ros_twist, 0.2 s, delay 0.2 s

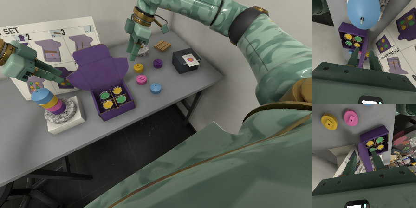R 544 -182 202, 8 45 -89, -98 22 2, 46. L 572 87 200, -2 -50 -86, 100 -5 0, 30. Base. Camera 122 -37 518, 45 -28 -85, -53 -85 0

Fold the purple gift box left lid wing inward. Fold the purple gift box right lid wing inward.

right_twist: {linear: {x: 0.005, y: 0.001, z: -0.001}, angular: {x: 0.01, y: -0.04, z: 0.08}}
right_gripper: {position: 0.046}
left_twist: {linear: {x: 0.000, y: 0.000, z: 0.000}, angular: {x: 0.00, y: 0.00, z: 0.00}}
left_gripper: {position: 0.030}
cmd_vel: {linear: {x: 0.000, y: 0.000}, angular: {z: 0.00}}
